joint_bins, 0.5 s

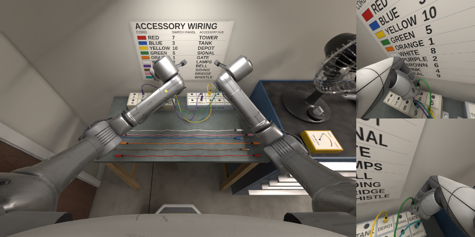R joints 34 24 -26 92 1 -83 75, 754 -254 164, 23 14 -96, 79 -61 10, 0, tips 16 38 134, 17 60 136, 7 48 68, -11 47 60. L joints 43 12 -41 85 -4 -92 90, 746 73 169, 23 -14 -96, -78 -62 -10, 0, tips 17 -38 135, 17 -61 136, 7 -48 68, -11 -46 60. Torso joints 854. Base. Head 0 54. Camera 130 -1 702, 58 0 -82, 0 -100 0

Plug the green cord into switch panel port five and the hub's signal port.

110 112 142 106 121 177 165 0 128 128 128 128 128 128 128 128 128 128 128 128 115 127 119 105 123 181 190 0 128 128 128 128 128 128 128 128 128 128 128 128 128 128 128 128 128 128
